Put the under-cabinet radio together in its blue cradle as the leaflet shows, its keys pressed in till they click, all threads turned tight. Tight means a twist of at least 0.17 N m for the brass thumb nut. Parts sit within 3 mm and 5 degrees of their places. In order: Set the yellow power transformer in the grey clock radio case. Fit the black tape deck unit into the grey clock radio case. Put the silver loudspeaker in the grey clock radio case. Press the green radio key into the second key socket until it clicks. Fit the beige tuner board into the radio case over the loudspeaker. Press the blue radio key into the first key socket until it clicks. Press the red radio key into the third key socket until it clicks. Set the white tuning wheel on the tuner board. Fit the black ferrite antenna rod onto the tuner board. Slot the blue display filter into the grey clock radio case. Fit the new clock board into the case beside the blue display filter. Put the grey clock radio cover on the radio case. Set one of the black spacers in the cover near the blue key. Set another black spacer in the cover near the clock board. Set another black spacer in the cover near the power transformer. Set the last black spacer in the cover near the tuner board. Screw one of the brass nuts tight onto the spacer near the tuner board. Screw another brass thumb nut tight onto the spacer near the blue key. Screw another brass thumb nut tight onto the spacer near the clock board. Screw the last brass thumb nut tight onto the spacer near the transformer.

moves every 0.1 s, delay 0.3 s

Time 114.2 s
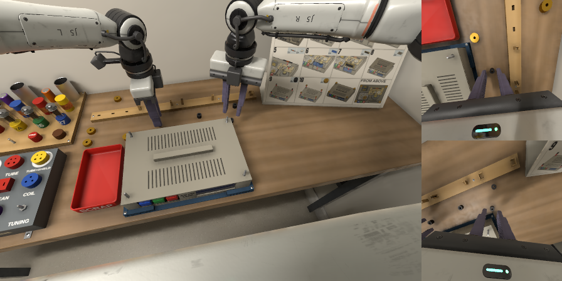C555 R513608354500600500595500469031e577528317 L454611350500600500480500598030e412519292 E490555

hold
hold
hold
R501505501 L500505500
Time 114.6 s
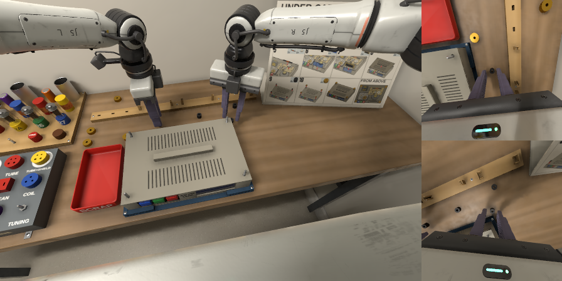C555 R513611354500600500595500469031e576530317 L454611350500600500480500598030e412519292 E490555

R501511501 L500511501
R501513501 L500513501
R500511500 L500512501
R500507500 L500507500
hold
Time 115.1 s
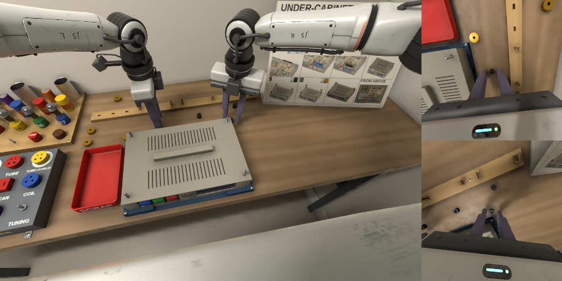C555 R513614354500600500595500468031e576531317 L454614350500600500480500598030e413522293 E490555

hold
R500499500500500500470 L500499500500500500470
hold
R500500500 L500500500
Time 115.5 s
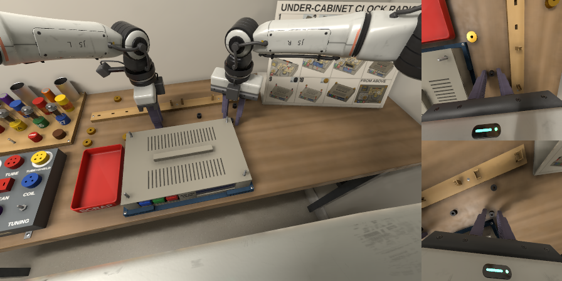C555 R513617354500600500595500469031e576532317 L454617351500600500480500598030e413523293 E490555

hold
hold
hold
hold
hold
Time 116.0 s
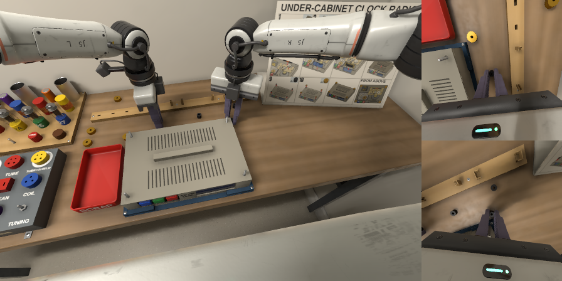C555 R513616354500600500595500469014e576532317 L454616351500600500480500598014e413523293 E490555

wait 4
R500498500 L500499500
R500489500 L500489499
R500478500 L500477497
R500464498 L499466488e491475491
R500455494 L499461478e485469486
R501455482 L498466465e478470481
